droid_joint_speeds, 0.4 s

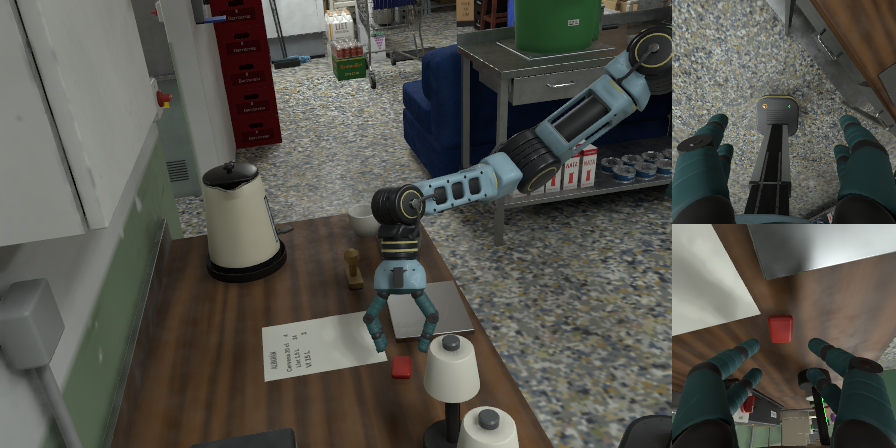R joints 35 38 -3 58 -126 78 43, 600 -456 58, 42 24 -88, -49 87 1, 50, tips 19 -33 131, 19 33 131, -19 33 131, -19 -33 131. L joints 121 3 -98 82 -59 89 -14, 407 -67 321, 0 0 -100, 0 -100 0, 112, tips 19 66 131, 19 -66 131, -19 -66 131, -19 66 131. Torso joints 788. Camera 1254 -21 690, -68 -57 -46, -60 80 -10

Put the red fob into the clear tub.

[0.02, -0.01, -0.02, -0.03, -0.01, -0.02, -0.02, 0.56, 0.000, 0.000, 0.000, 0.000, 0.000, 0.000, 0.000, 0.000, 0.000, 0.000, 0.000, 0.000, 0.00, 0.00, 0.00, 0.00, 0.00, 0.00, 0.00, 0.00, 0.000, 0.000, 0.000, 0.000, 0.000, 0.000, 0.000, 0.000, 0.000, 0.000, 0.000, 0.000, 0.000]
